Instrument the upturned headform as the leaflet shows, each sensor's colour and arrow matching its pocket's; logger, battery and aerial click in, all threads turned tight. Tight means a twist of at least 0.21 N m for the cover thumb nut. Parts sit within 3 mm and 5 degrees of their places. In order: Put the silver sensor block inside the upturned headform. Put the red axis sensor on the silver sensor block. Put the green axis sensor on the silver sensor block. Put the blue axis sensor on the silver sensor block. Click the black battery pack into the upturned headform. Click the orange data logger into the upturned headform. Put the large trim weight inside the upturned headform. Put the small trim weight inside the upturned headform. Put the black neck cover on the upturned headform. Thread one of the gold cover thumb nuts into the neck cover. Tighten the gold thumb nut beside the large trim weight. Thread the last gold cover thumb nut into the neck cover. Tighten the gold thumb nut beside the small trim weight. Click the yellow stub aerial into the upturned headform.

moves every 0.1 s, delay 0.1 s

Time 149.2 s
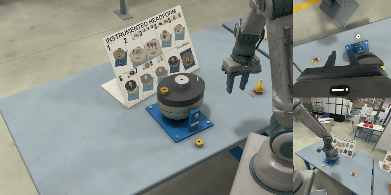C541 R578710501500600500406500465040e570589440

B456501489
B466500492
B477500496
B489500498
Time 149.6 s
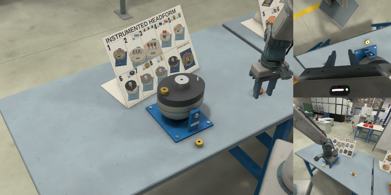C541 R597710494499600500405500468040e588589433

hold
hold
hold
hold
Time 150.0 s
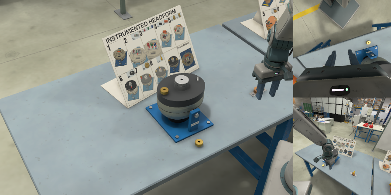C541 R598710494500600500405500469040e591589432

hold
hold
R500497500
R500494500500499500500
R497492500500492500500
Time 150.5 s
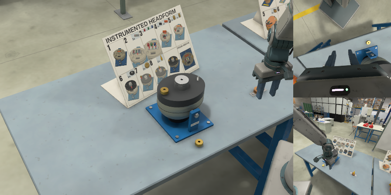C541 R598710494500600500405500468040e591589432

R494494500500482500500
R490502499500468500500
R486510499500456500500
R484515499500450500500
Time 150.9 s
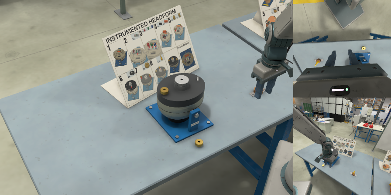C541 R595709493500600500422500437040e594588430

R483517499500448500500
R484517498500447500500
R483517498500446500514
R483517499500446500500
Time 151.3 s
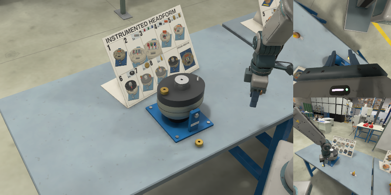C541 R588716493500600500489500401040e591590436

R483517499500446500500
R483517499500447501500
R484517498500447501500
R484517498500446500500
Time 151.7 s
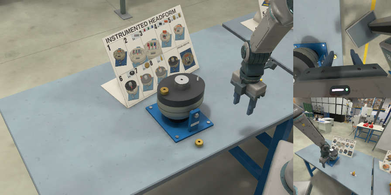C541 R579725492500600500571500430054e588593444

R483517499500446500500
R483517499500447500500
R484517499500447500500
R484517498500447500500
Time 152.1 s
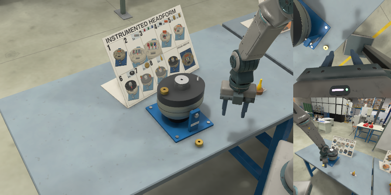C541 R573731492500600500600500492054e587596449

R483518498500447500500
R483518499500446500500
R483517499500446500500
R484517499500447500500
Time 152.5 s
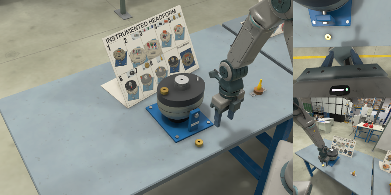C541 R566739491500600500575500567054e585600458

R484517499500447500500
R483517499499447500500
R483517498499447500500
R484517499500447500500
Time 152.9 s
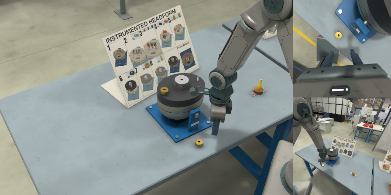C541 R558746490500600500504500600054e583606466

R484518499500447500500
R483517499500448500500
R484517498500450500500
R487514499500457500500
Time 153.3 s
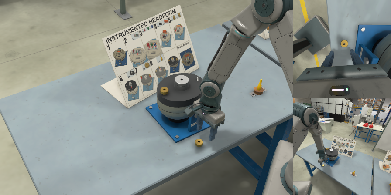C541 R551754490500600500432500573054e580613473

R490512499500466500500
R493507500500479501500
R497503499500491501500
R500501500500498500500
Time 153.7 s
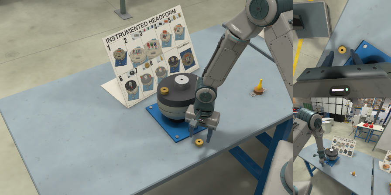C541 R547758489500600500407500538054e579618478

hold
R500500500500500500500
hold
hold
